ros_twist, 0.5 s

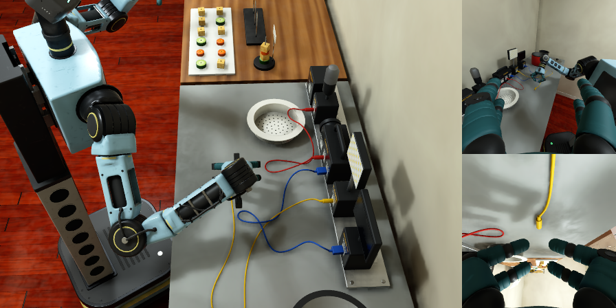R 347 -365 925, 32 56 -76, -88 48 -1, 23, tips 19 -19 109, 19 20 109, -19 20 109, -19 -20 109. L 431 65 1239, -18 -96 -22, -98 16 11, 112, tips 19 66 131, 19 -66 131, -19 -66 131, -19 66 131. Base. Camera -92 -1047 1981, 34 54 -77, 85 -53 0

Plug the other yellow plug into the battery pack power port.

right_twist: {linear: {x: 0.020, y: 0.034, z: -0.090}, angular: {x: 0.27, y: -0.15, z: 0.01}}
right_gripper: {position: 0.023}
right_thumb: {thumb_x: 0.000, thumb_y: 0.000, thumb_z: 0.000}
right_index: {index_x: 0.000, index_y: 0.000, index_z: 0.000}
right_middle: {middle_x: 0.000, middle_y: 0.000, middle_z: 0.000}
right_ring: {ring_x: 0.000, ring_y: 0.000, ring_z: 0.000}
left_twist: {linear: {x: 0.000, y: 0.000, z: 0.000}, angular: {x: 0.00, y: 0.00, z: 0.00}}
left_gripper: {position: 0.112}
left_thumb: {thumb_x: 0.000, thumb_y: 0.000, thumb_z: 0.000}
left_index: {index_x: 0.000, index_y: 0.000, index_z: 0.000}
left_middle: {middle_x: 0.000, middle_y: 0.000, middle_z: 0.000}
left_ring: {ring_x: 0.000, ring_y: 0.000, ring_z: 0.000}
cmd_vel: {linear: {x: 0.000, y: 0.000}, angular: {z: 0.000}}
